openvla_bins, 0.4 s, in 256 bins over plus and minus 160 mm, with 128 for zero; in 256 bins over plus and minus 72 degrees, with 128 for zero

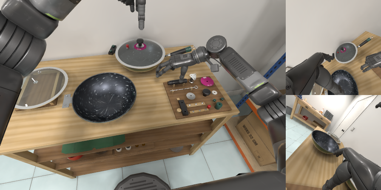R 125 -82 658, -31 58 75, -95 -23 -21, 96, tips 15 -12 123, 23 106 124, 6 106 125, -10 40 67, -21 39 60. L -14 -233 411, 0 61 79, 17 78 -61, 96, tips 15 12 123, 23 -106 124, 6 -106 125, -10 -40 66, -22 -39 60. Base. Head -10 52. Camera 630, 0 -61 -79

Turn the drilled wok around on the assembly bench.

52 140 135 128 116 117 255 128 128 128 128 128 128 128 128 128 128 128 128 128 128 128 128 128 128 128 128 128 255 128 128 128 128 128 128 128 128 128 128 128 128 128 128 128 128 128 128 128 128
